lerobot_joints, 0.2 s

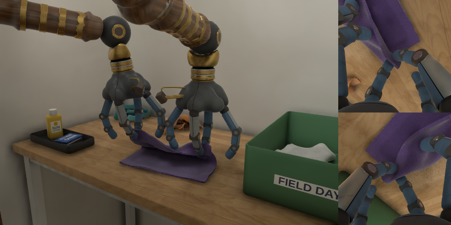R joints 10 -7 -15 85 -2 -78 -1, 462 -189 65, 1 0 -100, 99 11 1, 4, tips 0 -8 178, 75 0 179, -3 15 179, -75 0 179. L joints -47 -8 12 88 3 -71 49, 433 6 83, 12 -10 -99, -97 -25 -9, 2, tips 0 9 178, 70 0 179, -1 -13 179, -70 0 179. Torso joints 746. Base. Camera -181 -481 339, 83 50 -25, 52 -86 0
{"right_j1.pos": 10.0, "right_j2.pos": -7.2, "right_j3.pos": -15.1, "right_j4.pos": 84.9, "right_j5.pos": -1.9, "right_j6.pos": -77.5, "right_j7.pos": -0.9, "right_grip.pos": 2, "right_thumb_x.pos": 0.0, "right_thumb_y.pos": -8.5, "right_thumb_z.pos": 178.1, "right_index_x.pos": 74.5, "right_index_y.pos": 0.2, "right_index_z.pos": 178.9, "right_middle_x.pos": -3.2, "right_middle_y.pos": 15.1, "right_middle_z.pos": 179.3, "right_ring_x.pos": -74.9, "right_ring_y.pos": 0.1, "right_ring_z.pos": 178.7, "left_j1.pos": -47.3, "left_j2.pos": -8.1, "left_j3.pos": 12.0, "left_j4.pos": 87.8, "left_j5.pos": 2.7, "left_j6.pos": -71.0, "left_j7.pos": 48.8, "left_grip.pos": 1, "left_thumb_x.pos": 0.0, "left_thumb_y.pos": 8.7, "left_thumb_z.pos": 177.9, "left_index_x.pos": 70.2, "left_index_y.pos": 0.2, "left_index_z.pos": 179.0, "left_middle_x.pos": -1.3, "left_middle_y.pos": -13.1, "left_middle_z.pos": 179.2, "left_ring_x.pos": -70.3, "left_ring_y.pos": 0.1, "left_ring_z.pos": 179.1, "t1.pos": 746.2, "forward.pos": 0.0, "left.pos": 0.0, "turn_left.pos": 0.0}

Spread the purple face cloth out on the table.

{"right_j1.pos": 9.9, "right_j2.pos": -6.7, "right_j3.pos": -15.2, "right_j4.pos": 83.0, "right_j5.pos": -1.7, "right_j6.pos": -78.5, "right_j7.pos": -0.7, "right_grip.pos": 0, "right_thumb_x.pos": 0.0, "right_thumb_y.pos": -3.4, "right_thumb_z.pos": 175.5, "right_index_x.pos": 74.9, "right_index_y.pos": 0.1, "right_index_z.pos": 178.8, "right_middle_x.pos": 0.2, "right_middle_y.pos": 9.3, "right_middle_z.pos": 176.7, "right_ring_x.pos": -75.6, "right_ring_y.pos": 0.1, "right_ring_z.pos": 178.8, "left_j1.pos": -51.6, "left_j2.pos": -9.4, "left_j3.pos": 13.8, "left_j4.pos": 87.1, "left_j5.pos": 2.6, "left_j6.pos": -68.4, "left_j7.pos": 51.1, "left_grip.pos": 0, "left_thumb_x.pos": 0.0, "left_thumb_y.pos": 2.3, "left_thumb_z.pos": 174.2, "left_index_x.pos": 70.1, "left_index_y.pos": 0.2, "left_index_z.pos": 179.0, "left_middle_x.pos": 0.0, "left_middle_y.pos": -5.2, "left_middle_z.pos": 175.2, "left_ring_x.pos": -70.1, "left_ring_y.pos": 0.2, "left_ring_z.pos": 179.0, "t1.pos": 746.7, "forward.pos": 0.0, "left.pos": 0.2, "turn_left.pos": 0.0}
